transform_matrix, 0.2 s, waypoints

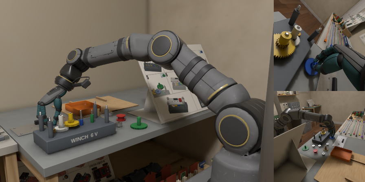R 573 216 36, 0 0 -100, 15 99 0, 6, tips 13 31 105, 21 49 106, 6 49 105. Base. Camera -160 508 290, 73 -65 -20, -67 -75 -1
matrix: -0.989 0.149 0.000 0.573 0.149 0.989 0.001 0.216 0.000 0.001 -1.000 0.036; gripper: 0.006; thumb: 0.013 0.031 0.105; index: 0.021 0.049 0.106; middle: 0.006 0.049 0.105
base: 0.000 0.000 0.000

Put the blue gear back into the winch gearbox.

matrix: -0.894 0.447 0.000 0.566 0.447 0.894 -0.001 0.212 -0.001 -0.001 -1.000 0.073; gripper: 0.000; thumb: 0.013 0.039 0.103; index: 0.020 0.045 0.105; middle: 0.005 0.045 0.104
base: 0.000 0.000 0.001
